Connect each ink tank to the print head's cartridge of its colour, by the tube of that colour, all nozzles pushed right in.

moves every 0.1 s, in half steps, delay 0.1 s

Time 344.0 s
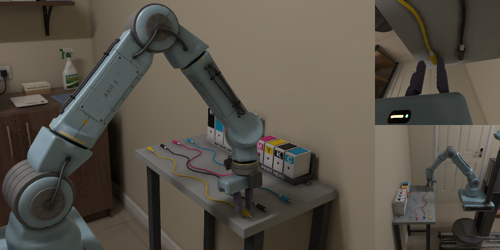C519 R536629459508599489583500555024e479517456

R500518500
R500512500
hold
R500504500500500500476
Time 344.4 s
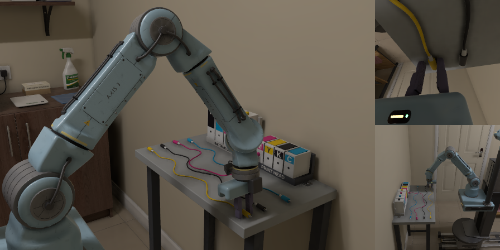C519 R536631459508599489583500555024e481518456

hold
hold
hold
hold
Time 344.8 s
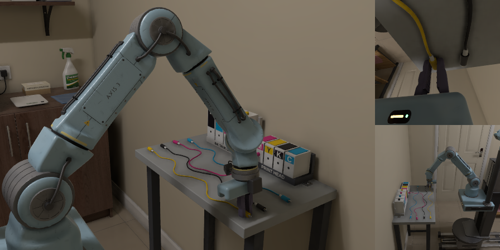C519 R536631459507599488583501555012e481518456

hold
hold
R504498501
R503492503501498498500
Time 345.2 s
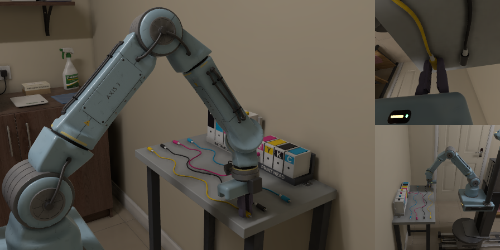C519 R536631459507599488583500555011e481518456

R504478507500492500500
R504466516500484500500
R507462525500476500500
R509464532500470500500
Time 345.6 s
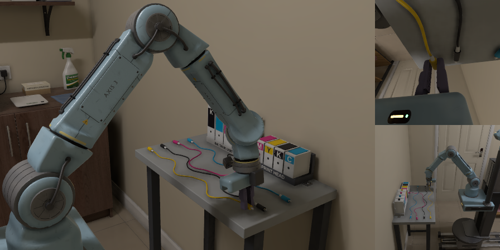C519 R537625462509599490576500565012e478515455

R512466537500466500500
R513466541500464500500
R513468548500464500500
R515472550500462500500
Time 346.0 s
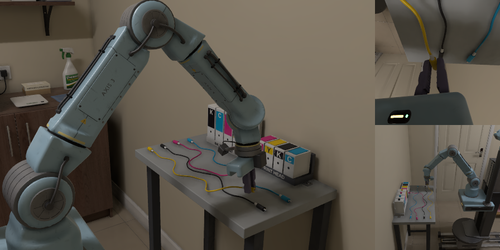C519 R540617472511599492556500583012e476513454

R515478550500462500500
R515484554500464500500
R517490557500464500500
R517494557500462500500
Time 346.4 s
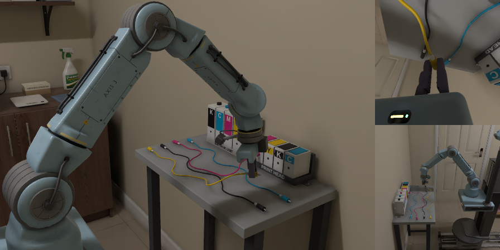C519 R543613482513599495533500594011e477514455

R517500555500462500500
R517502557500462500500
R517506555501464498500
R515508554501464498500
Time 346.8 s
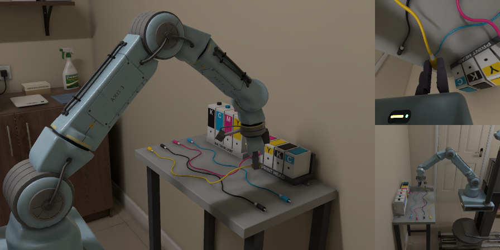C519 R547613496514599500501500600011e482520458

R513512554500462500500
R514514552500462500500
R514512546500464500500
R512512543500464500500
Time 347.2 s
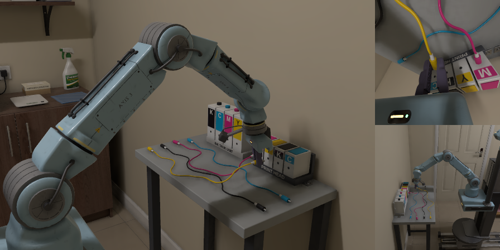C519 R550616507513599504473500596011e487526461

R512514539500466500500
R509512532500468500500
R507510527500474500500
R505508520500480500500
